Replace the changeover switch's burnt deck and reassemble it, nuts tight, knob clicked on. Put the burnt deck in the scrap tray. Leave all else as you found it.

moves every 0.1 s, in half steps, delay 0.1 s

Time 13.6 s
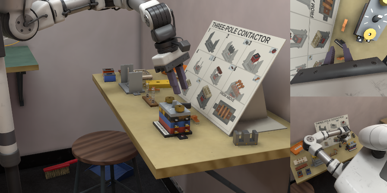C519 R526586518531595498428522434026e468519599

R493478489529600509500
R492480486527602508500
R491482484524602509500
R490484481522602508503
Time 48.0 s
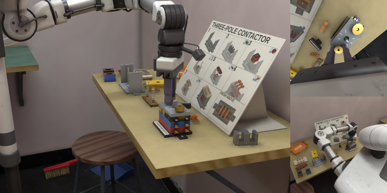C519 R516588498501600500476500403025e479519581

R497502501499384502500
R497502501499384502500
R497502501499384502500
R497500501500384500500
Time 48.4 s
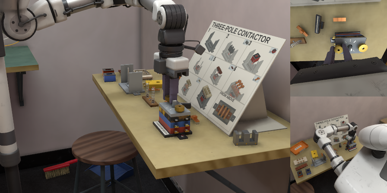C519 R516588498500600500556500417025e478515580

R497500501500384500500
R497498501500384500500
R498496499500392500500
R500496500500430500500
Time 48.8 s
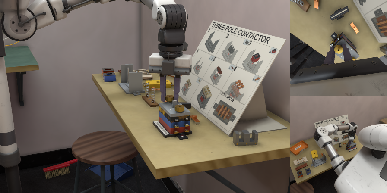C519 R516588498500600500599500486025e477510578

R500496500500472500500
hold
hold
R500500500
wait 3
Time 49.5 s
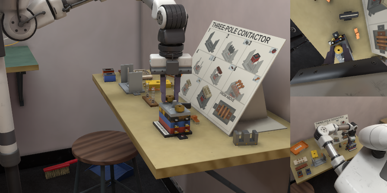C519 R516587498500600500600500507025e477508578

R500500500500500500510
R500500500500500500507
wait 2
R500500500500502500500
R500498500500538500500
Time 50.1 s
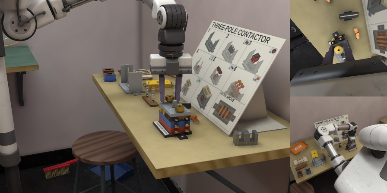C519 R516587498500600500600500507032e477508577

R500498500500582500500
R499498502500608500500
R500500500500616500500
R500500500500618500500
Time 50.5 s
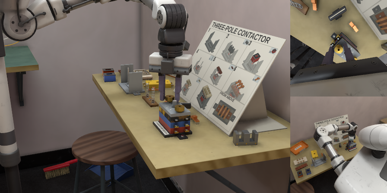C519 R516587498500600500592500460032e477511579

R500500500500616500500
R500500500500616500500
R500502500500616500500
R500500500500616500500
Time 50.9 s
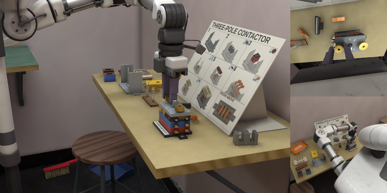C519 R516587498500600500531500405032e478516580

R500500500500616500500
R500500500500616500500
R500502500500616500500
R500502500499616502500
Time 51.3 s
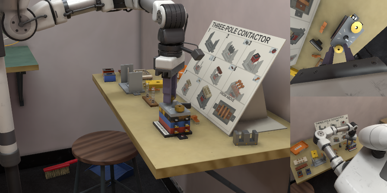C519 R516587498500600500451500413032e479520581

R500500500500616500500
R500500500498616499500
R500500500500616500500
R500500500500616500500
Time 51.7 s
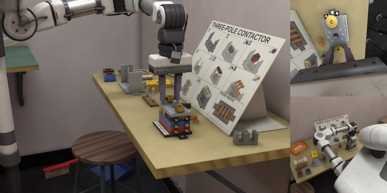C519 R516587498500600500402500478032e479523582

R500500500500618500500
R500502500500618500500
R500502500500616500500
R500500500500616500500
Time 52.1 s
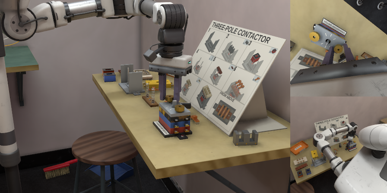C519 R516587498500600500419500558032e480526582

R500500500500616500500
R500500500500616500500
R501500498500616500500
R500500500500616500500
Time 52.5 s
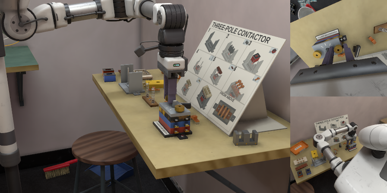C519 R516588498500600500489500599032e480528582

R500502500500614500500
R500502500500578500500
R500500500500534500500
hold
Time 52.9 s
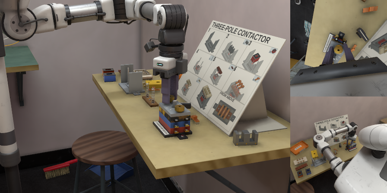C519 R516588498500600500559500581032e480530582

R500500500500500500482
hold
hold
hold
hold
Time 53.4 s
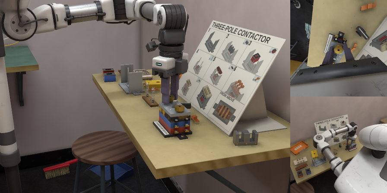C519 R516588498500600500561500579026e480530582

hold
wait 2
R500500500500454500500
R500500500500408500500e500500500
R500500500500386500500
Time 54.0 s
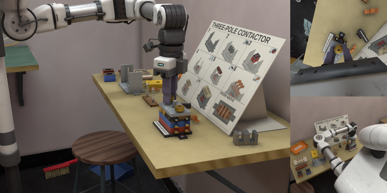C519 R516588498500600500543500590025e480530582

R500500500500384500500
R499500502500384500500
R500500500500384500500
R500500500500384500500
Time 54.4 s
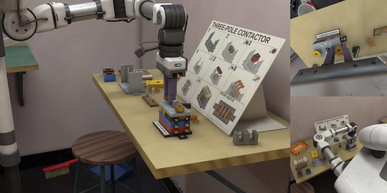C519 R516588498500600499462501593025e480529582

R500500500500384500500
R500500500500384500500
R500500500499382502500
R500500500499382502500
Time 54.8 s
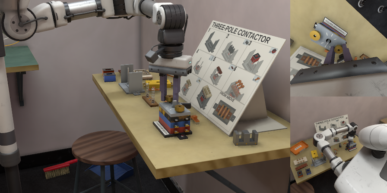C519 R516588498500600500406501534025e480526582

R500500500500384500500
R500500500502384501500e498488499
R500500500502384501500
R499500502500384500500
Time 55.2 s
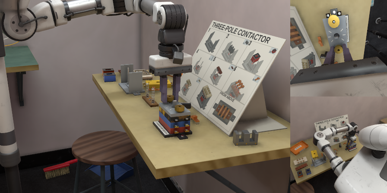C519 R516588498500600500412500453025e479523581

R500500500500384500500
R499500502500384500500
R500500500500384500500
R500500500500384500500
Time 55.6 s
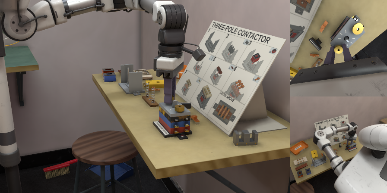C519 R516588498500600500476500403025e479519581

R500500500500384500500e497484497
R500500500500384500500
R499500502500384500500
R500498500500384500500
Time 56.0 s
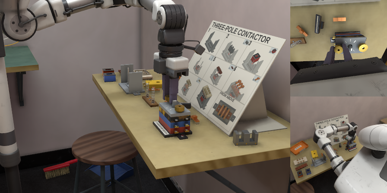C519 R516588498500600499556499417025e478516580

R500498500501382503500
R500496500499382502500
R500496500500392500500
R500496500500432500500e497488497
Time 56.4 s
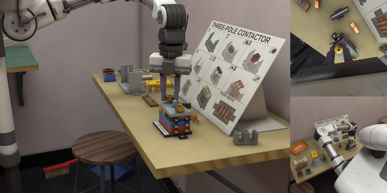C519 R516587498500600499599500486025e477510578

R500498500500472500500
hold
hold
R498484499500504500500
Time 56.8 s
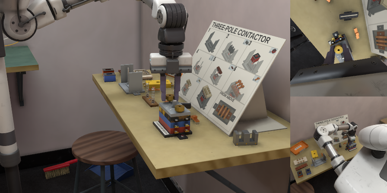C519 R516587498500600499600500507025e477508578

R497470503500512500500
R489464513500540500500
R478470524500570500500
R471480532500592500500
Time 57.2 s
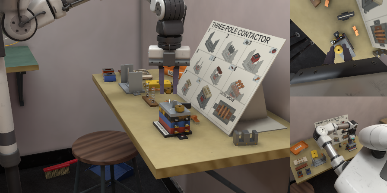C519 R515581500500600499599500488025e475507580

R468492535500602500500
R468502535500606500500
R468508533500606500500
R472518528500606500500
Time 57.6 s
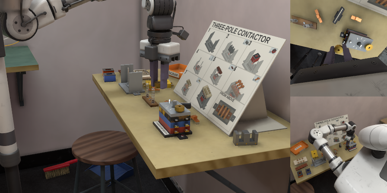C519 R508580507500600499566499425025e471509589

R478528524500606500500
R485536518500606500500
R488540515500606500500
R490546509500606500500
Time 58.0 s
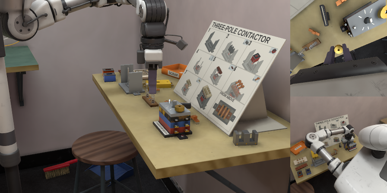C519 R504586512500600499495499400025e470516595

R492550505500606500500
R496554505501598498500
R499556504501582498500
R499552502500550500500
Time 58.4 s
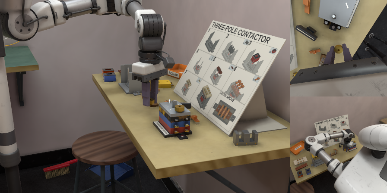C519 R503597513501600500430500428025e470524597

R498544499
R501532498
R501520498
R500510500
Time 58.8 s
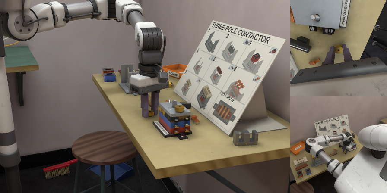C519 R502605513500600500421500439025e471529597

hold
hold
R500500500
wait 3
R502502501500500500510
R502502501500500500509
hold
R500502500
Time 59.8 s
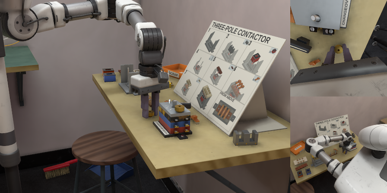C519 R503605513500600500421500439025e472529597

hold
hold
R500496500
R500484500
R499470502500506500500
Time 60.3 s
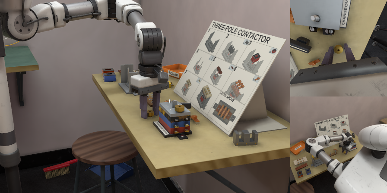C519 R502605513500600500421500439034e472529597

R498458499500522500500
R501450498500544500500
R505444493500570500500
R507444488500588500500
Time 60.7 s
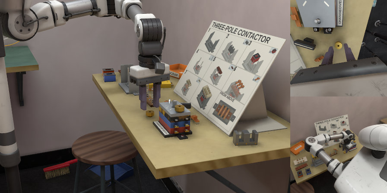C519 R502597513501600500412500453034e471525597

R510448480500598500500
R515456476500602500500
R519464471500602500500
R521472467500602500500
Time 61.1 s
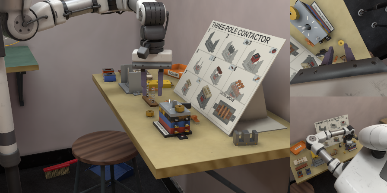C519 R504586509501600500402501518034e472523594

R522478463500602500500
R523486462500602500500
R524492460500602500500
R524496460500602500500
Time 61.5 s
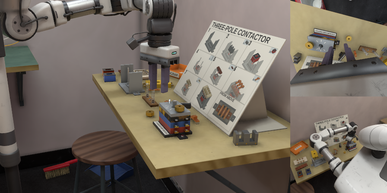C519 R509581502500600499439501579034e477524587

R524498458500602500500
R527500457501602498500
R528502455501602498500
R529504451500600500500
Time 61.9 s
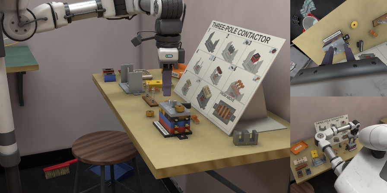C519 R514581493500600500508500600034e481526578

R530508449500596500500
R528514455498582499500
R520524469498554499500
R511532483500526500500
